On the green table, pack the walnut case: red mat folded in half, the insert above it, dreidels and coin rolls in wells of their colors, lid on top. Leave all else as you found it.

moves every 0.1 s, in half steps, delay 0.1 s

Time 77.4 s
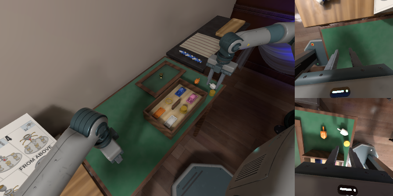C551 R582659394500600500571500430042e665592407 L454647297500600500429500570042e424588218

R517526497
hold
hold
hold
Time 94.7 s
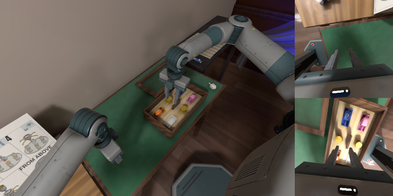C551 R521652369499600500582501442042e592585412 L454647297500600500429500570042e424588218

R628498571501438497500e644508521
R628498571501436497500e646508512
R629500568499436498500e651510503
R629500568499434498500
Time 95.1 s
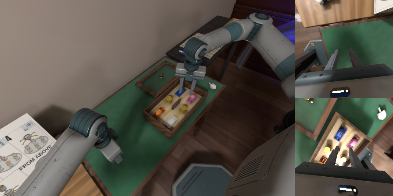C551 R541652381499600500596501473042e616587416 L454647297500600500429500570042e424587218

R629500568500434500500
R628498571502434499500
R628500571502436499500
R628506571501440497500
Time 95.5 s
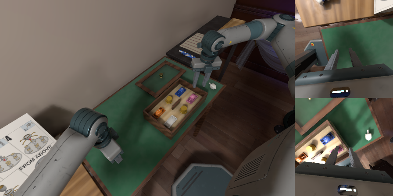C551 R562652392499600500600501510042e641589414 L454647297500600500429500570042e424588218

R626514567501448497500e635512455
R621528565501458497500
R611540560502468499500
R583550543
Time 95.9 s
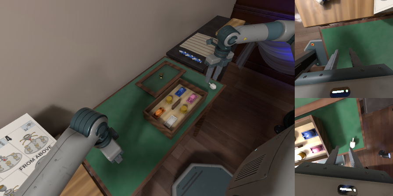C551 R582655403500600499593500537042e664592407 L454647297500600500429500570042e424588218

R554552527502490499500
R527538512
hold
R503506501
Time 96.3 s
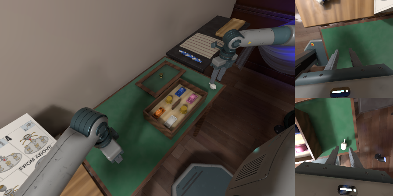C551 R591663408500600499590500543042e675595402 L454647297500600500429500570042e424588218

hold
hold
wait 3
R498498497
hold
